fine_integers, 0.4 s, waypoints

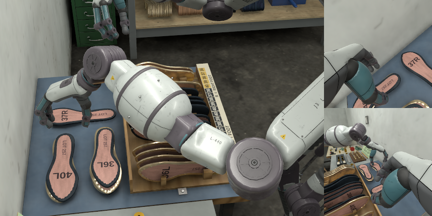R 686 -215 209, -29 52 -81, 69 70 20, 36, tips 21 30 153, 30 86 155, 6 86 155. L 851 76 110, 4 1 -100, -98 18 -4, 78, tips 21 -9 153, 30 -106 155, 5 -107 155. Base. Camera 712 1062 993, -10 -75 -66, -99 12 1
68634,-21537,20889,-9097,-24390,-5503,3552,2109,3010,15304,3008,8585,15483,615,8620,15459,85077,7597,11009,-19857,23856,-381,7754,2136,-860,15327,3000,-10649,15470,544,-10658,15473,0,0,0

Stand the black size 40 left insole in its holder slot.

71662,-18583,21115,-6193,-27175,-6048,3540,2100,2975,15309,3006,8607,15487,616,8612,15463,87659,9695,5736,-21546,22464,-363,7759,2130,-857,15329,3000,-10671,15469,548,-10681,15476,2,-7,-3
